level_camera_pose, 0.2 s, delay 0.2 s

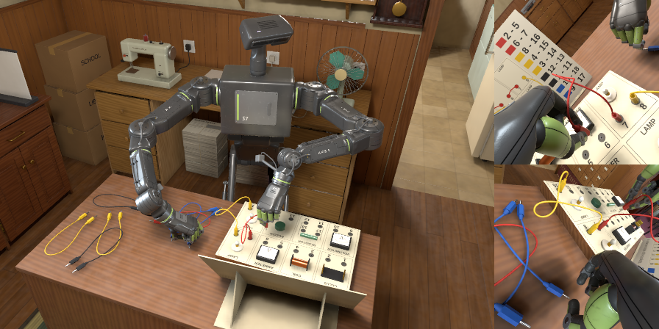R -190 1009 971, -1 100 1, 99 1 12, 12, tips 17 28 107, 18 66 107, 6 43 74, -10 40 66, -21 39 60. L 75 917 971, 2 100 0, 57 -1 82, 0, tips 15 -37 124, 16 -58 125, 7 -45 63, -10 -43 56, -22 -42 51. Base. Camera 1827, 1 58 82, 100 -1 0
R453752493499600501599501512012t500500500i500500500m500500500r500500500l500500500 L519729493502600500557499582000t500500500i500500500m500500500r500500500l500500500 B500500500

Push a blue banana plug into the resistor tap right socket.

R452752493499600501599501512012i500501500 L519740493501600500557500582000t503479491i504521491r500501500
